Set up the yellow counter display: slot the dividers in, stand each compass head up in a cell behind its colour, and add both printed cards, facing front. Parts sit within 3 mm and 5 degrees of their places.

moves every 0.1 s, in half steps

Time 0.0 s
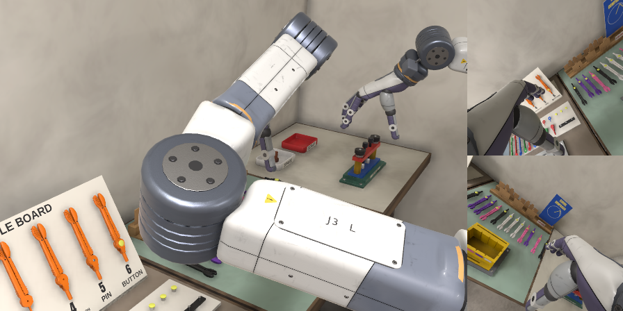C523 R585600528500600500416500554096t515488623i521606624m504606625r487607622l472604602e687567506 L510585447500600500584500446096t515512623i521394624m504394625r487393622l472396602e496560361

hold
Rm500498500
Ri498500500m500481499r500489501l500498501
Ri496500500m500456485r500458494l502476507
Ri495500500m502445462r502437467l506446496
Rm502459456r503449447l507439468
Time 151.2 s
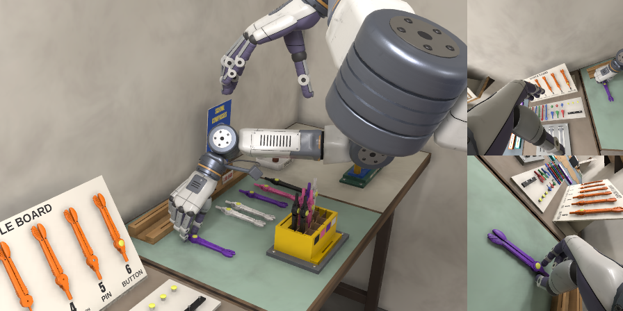C523 R485658506485598509446500416008t515530625i515563626m506543575r490540566l479539559e582600510 L520554442500600500598500482096t515512623i521394624m504394625r487393622l472396602e539529357

hold
Ri500501500
R500504500
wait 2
Rt500505500i501495500
hold
Rt500506500i501494500
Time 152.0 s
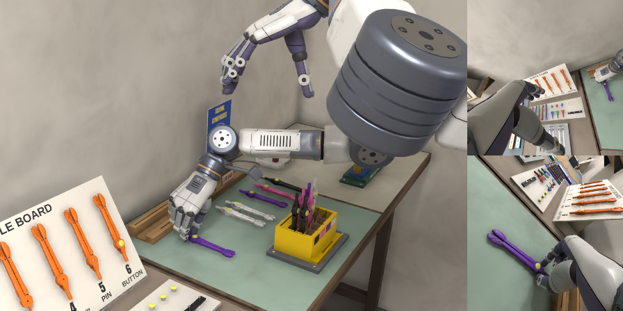C523 R485658506485598509446500416004t515533625i516562626m506543575r490540566l479539559e582600510 L520554442500600500598500482096t515512623i521394624m504394625r487393622l472396602e539529357

Rt500505500i501493500
Rt500505500i501493500
Rt500505500i501491499
Rt500503499i501493498
Rt500507497i501489496m500500497r500500498l500501499
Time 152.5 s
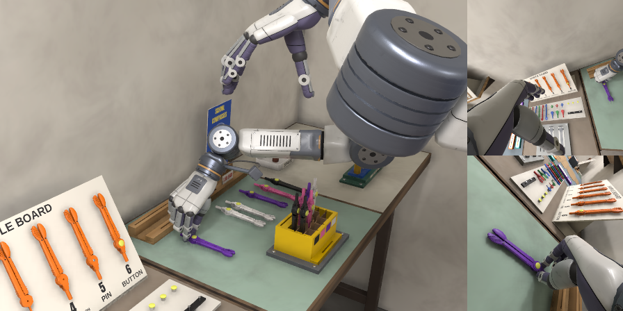C523 R485658506485598509446499416000t515537625i516558627m506543575r490540566l479539559e582600510 L520554442500600500598500482096t515512623i521394624m504394625r487393622l472396602e539529357

Rt501509497i502489496r500500497l501500497
Rt501511497i502489497m500500497l501500497
Rt501510497i502489497m500500497r500500497l501500497
Rm500500497r500500497
R503504500m500500497l500500498
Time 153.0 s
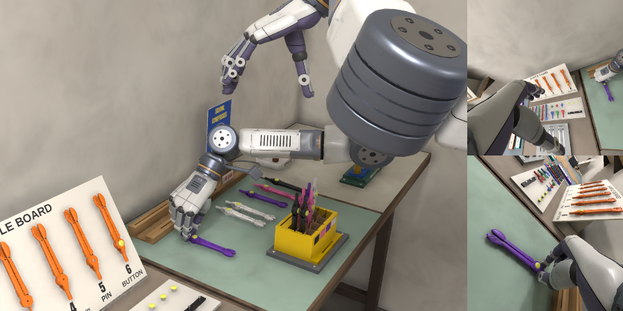C523 R485658506485598509446499416000t515537625i516557627m506543570r491540562l479539555e582600510 L520554442500600500598500482096t515512623i521394624m504394625r487393622l472396602e539529357

R503500500i502488496m500500497r500500497l500500498
R507488496503500503500
R520470489507500512500m500500497r500501497l500501498
R536452478512498524500
R551440471515496531500
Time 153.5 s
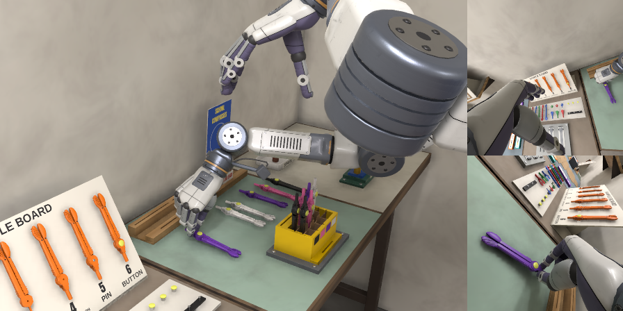C523 R488653504477596514446499416000t515537625i517555626m506543566r491541558l479540552e590607512 L519554442500600500598500482096t515512623i521394624m504394625r487393622l472396602e539529357

R563434464516494536500i501491497m500501498r499501499l500501499
R571430460515494537500
R577432458513494538500e604548511
R582434459513494538500r500501499l500501500e604542508
R586438460513494538500e603534503
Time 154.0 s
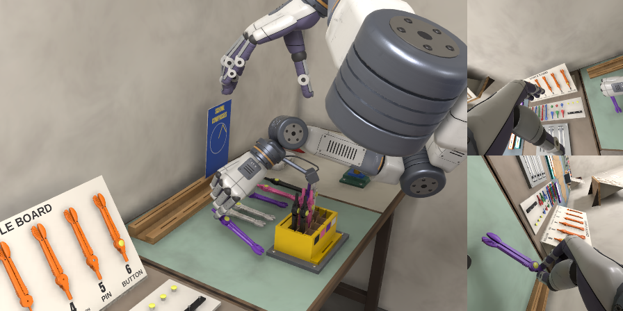C523 R505636494448582524451494413000t515537624i516555626m506545564r490542557l478541552e616620516 L520554442500600500598500482096t515512623i521394624m504394625r487393622l472396602e539529357

R591440462513494538500e605528502
R592442464515496537500e608522497
R593446468515498537500e612518492
R595450474516500536500e617512485
R596456481516502536500
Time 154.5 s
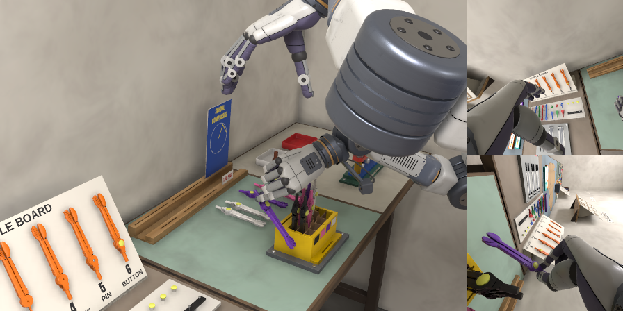C523 R526622486425559531456491411000t515537624i516555626m506545564r490542557l478542552e643625515 L520554442500600500598500482096t515512623i521394624m504394625r487393622l472396602e539529357

R593462491518504535500
R589468502519506533500
R582474516521506532500
R576480526522508534500
R569488537522508534500
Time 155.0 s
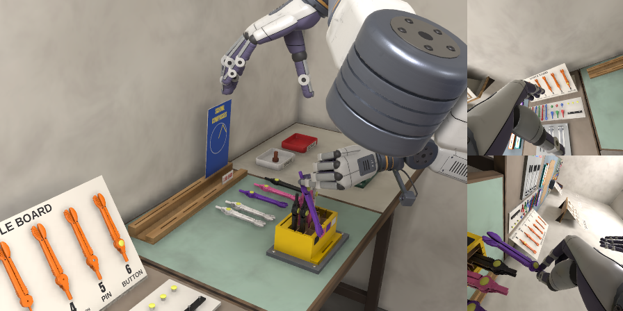C523 R547613488414529542454493411000t515537624i516555626m506545564r490542557l478542552e674620510 L520554442500600500598500482096t515512623i521394624m504394625r487393622l472396602e539529357

R558494546521508532500
R547498552524508532500
R535500552524506532500
R519504546524506532500
R503506536521504532500
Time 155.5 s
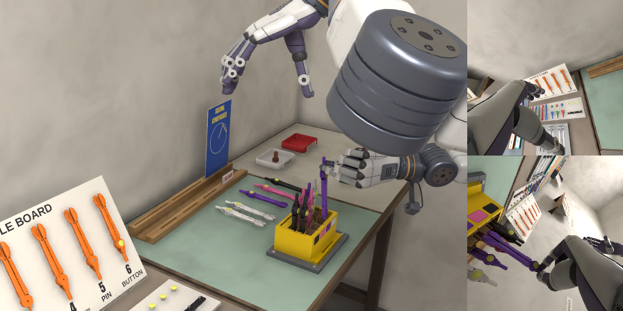C523 R558611500413497549451498413000t515537624i516555626m506545564r490542557l478542552e693610508 L520554442500600500598500482096t515512623i521394624m504394625r487393622l472396602e539529357

R495508522516502526500
hold
hold
hold
hold
hold
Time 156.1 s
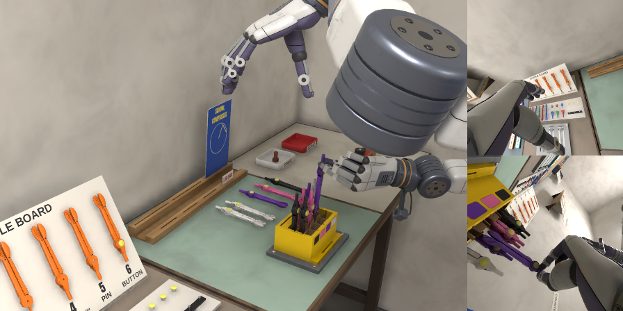C523 R558611502415484549450498413000t515537624i516555626m506545564r490542557l478542552e693611506 L520554442500600500598500482096t515512623i521394624m504394625r487393622l472396602e539529357

Rt502509497l501499501
hold
hold
hold
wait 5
R498500507499498496500
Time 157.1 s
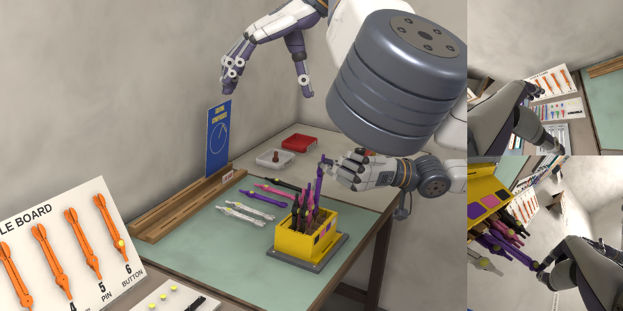C523 R558611502414484549450498413000t516537624i516555626m506545564r490542557l479541552e693611506 L520554442500600500598500482096t515512623i521394624m504394625r487393622l472396602e539529357

R494502512498498494500
R494516512498498494500
R497534505
R500552500
R500560500
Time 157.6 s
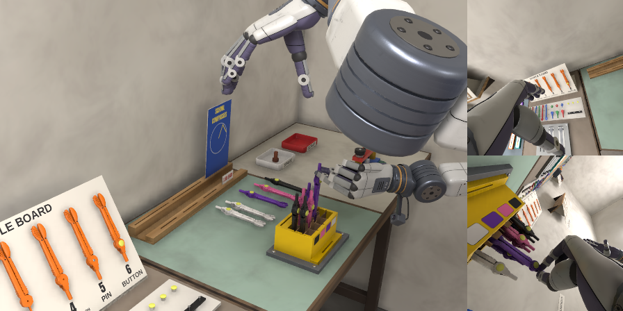C523 R557619504413487548451499413000t516537624i516555626m506545564r490542557l479541552e692611508 L520554442500600500598500482096t515512623i521394624m504394625r487393622l472396602e539529357

R500562500
R500558500
R500544500
R500528500e494502505
R500516500e496500508
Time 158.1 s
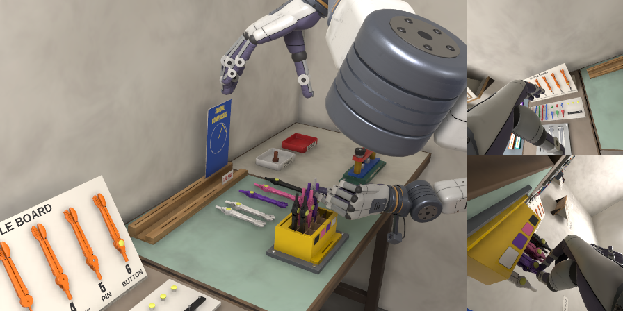C523 R557629504413487548451499413000t516537624i516555626m506545564r490542557l479541552e690613506 L520554442500600500598500482096t515512623i521394624m504394625r487393622l472396602e539529357

R500510500e497500505
hold
hold
Rt501507498i501493498
Rt500502499i500498499
Rt500499500i500501500
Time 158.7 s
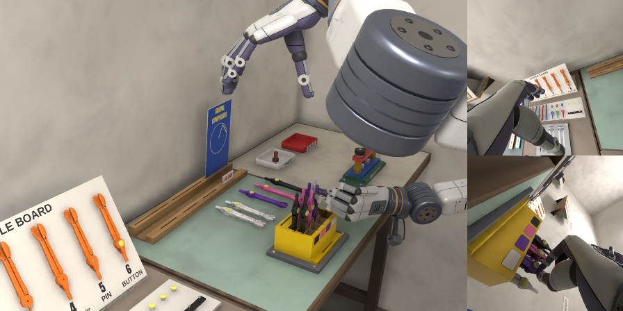C523 R557630504413487548451499413000t515537624i516556626m506545564r490542557l479541552e690613507 L520554442500600500598500482096t515512623i521394624m504394625r487393622l472396602e539529357

Rt501497500i500503500
Rt501495500i500505500
Rt500495500i499506499m500500502r500499502l500500503
Rt500498500i500503499m500499507r500498506l500499503
Rt500501500
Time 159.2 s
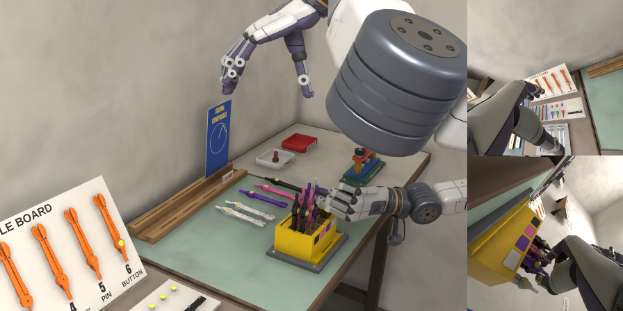C523 R557630504413487548451499413006t515532624i516562625m506544568r490541561l478540555e690613507 L520554442500600500598500482096t515512623i521394624m504394625r487393622l472396602e539529357

R503498497i500499500m500500503l501498503
R516496492m500500502r500500502l501498503
R531492485499500498500m500500502r500500502
R532480482494500489500r500500502l500500502
R521468485489502480500m500500502r500500502
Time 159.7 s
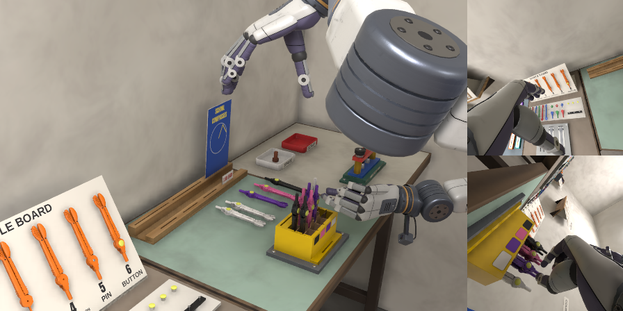C523 R562628501413492549451499413004t515533624i516561626m506543572r490540565l479538558e694610505 L520554442500600500598500482096t515512623i521394624m504394625r487393622l472396602e539529357

R503458495483502470500m500500502r500500502
R488456502481504464500m500500502l500501501
R472460510480504462500
R461468519480506462500
R449482529480506462500
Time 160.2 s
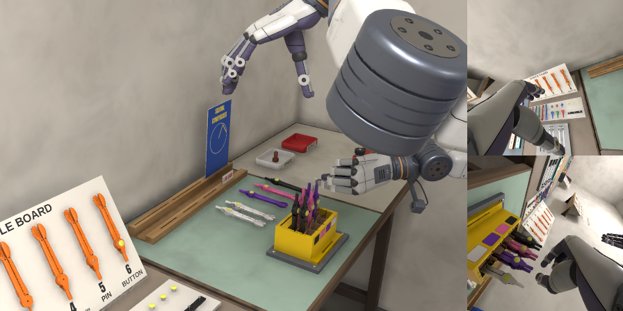C523 R557620503418526550448499415004t515533624i516561625m506543574r490540566l479539560e690610513 L520554442500600500598500482096t515512623i521394624m504394625r487393622l472396602e539529357

R438494535478506461500
R429506542478506461500
R421516549478504461500
R418528551478504464500e378496571
R415538554477504465500e382488558
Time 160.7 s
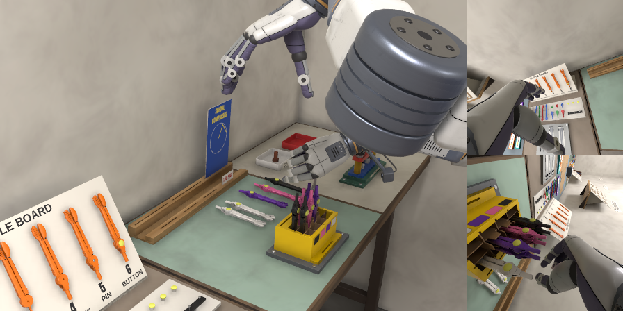C523 R539625514433559545444501417004t515533624i516561625m506543574r490540566l479539560e663613531 L520554442500600500598500482096t515512623i521394624m504394625r487393622l472396602e539529357

R415546557477502465500e386484547
R413550558475500463500e385480537
R415556557475500463500
R416558555475500466500
R421558552475500466500
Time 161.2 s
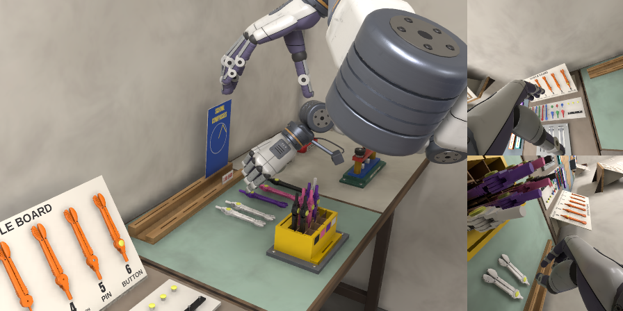C523 R519639528455584531444500417004t515533624i516561625m506543574r490540566l479539560e635609539 L520554442500600500598500482096t515512623i521394624m504394625r487393622l472396602e539529357

R427556549475500466500
R433552544477500465500
R442548540478500466500
R453540531480500470500
R466530525483500473500
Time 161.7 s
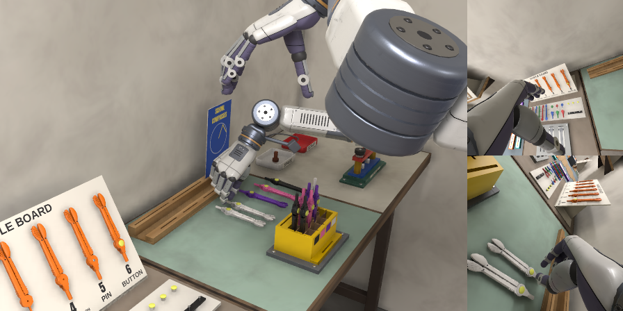C523 R506651537480597512445499417004t515533624i516561625m506543574r490540566l479539560e607603535 L520554442500600500598500482096t515512623i521394624m504394625r487393622l472396602e539529357

R481518515490500482500
hold
hold
R501500502
hold
